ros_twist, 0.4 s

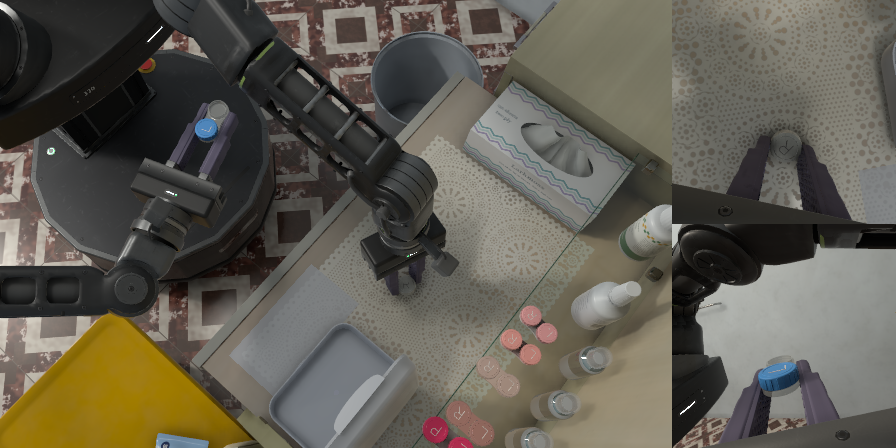R 395 -4 196, -33 95 0, 95 33 0, 28. L 718 32 16, 19 -8 -98, -38 -93 0, 29. Camera 796 -217 961, -22 25 -94, 76 65 0

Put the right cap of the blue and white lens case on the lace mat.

right_twist: {linear: {x: 0.000, y: 0.000, z: 0.000}, angular: {x: 0.00, y: 0.00, z: 0.00}}
right_gripper: {position: 0.000}
left_twist: {linear: {x: -0.001, y: 0.000, z: 0.003}, angular: {x: 0.00, y: 0.00, z: 0.00}}
left_gripper: {position: 0.044}
